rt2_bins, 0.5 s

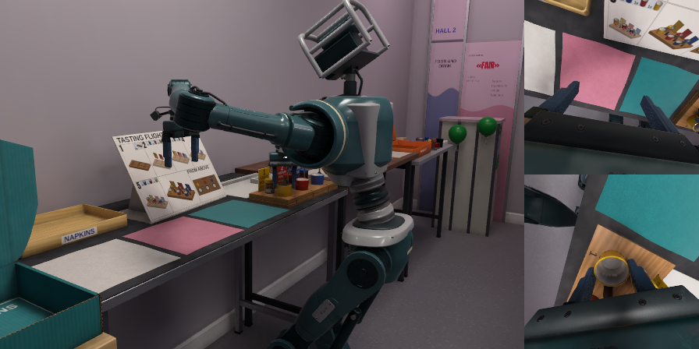R 316 -136 909, -1 0 -100, 82 58 0, 57. L 452 268 1044, 0 0 -100, 0 -100 0, 110. Base. Camera -446 1303 1263, 50 -84 -19, -86 -51 0

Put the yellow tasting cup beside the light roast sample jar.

0 128 128 125 128 128 128 100 128 128 128 128 128 128 0 128 128 128
